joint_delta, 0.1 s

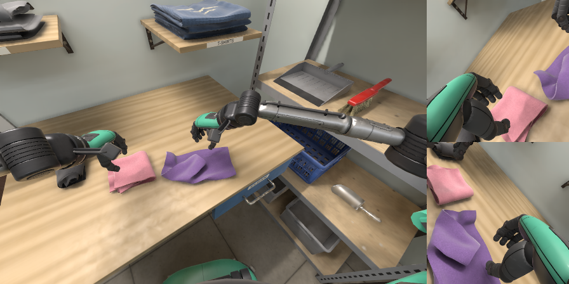R joints 72 53 -79 115 57 -50 26, 489 -72 913, 6 6 -100, 75 66 9, 38, tips 15 20 124, 21 73 125, 4 73 125, -13 74 121, -27 76 109. L joints 77 73 -84 135 40 -62 64, 447 180 939, 10 -2 -99, -98 16 -10, 39, tips 15 -20 124, 21 -74 125, 4 -75 125, -13 -76 122, -28 -78 110. Torso joints 267. Base. Head -12 42. Camera 125 -18 1319, 65 -16 -74, -21 -98 2

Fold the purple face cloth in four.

R484521511515435466604499t500499500i500500501m500501500r500500500l500500500 L496450500478490475516499t500500499i500501500m500501500r500500500l500501500 B500500500 E499500
